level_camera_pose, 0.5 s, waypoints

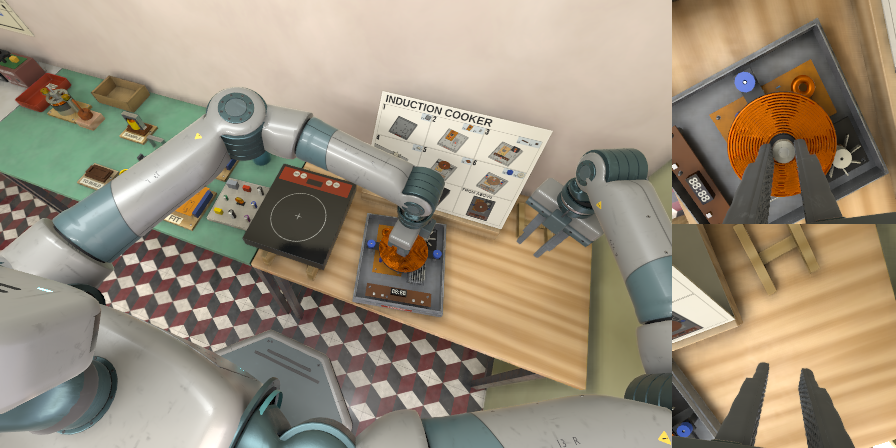R 412 698 326, 0 100 -1, 64 0 -77, 33. L 144 760 356, 5 100 6, 51 -8 86, 23. Base. Camera 828, -3 87 48, 100 3 0
R603675332500600499564500423033 L536690339505600506551492586023 B500500500

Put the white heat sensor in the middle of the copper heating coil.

R603675332499600499563500422033 L536692339504600506550493586020
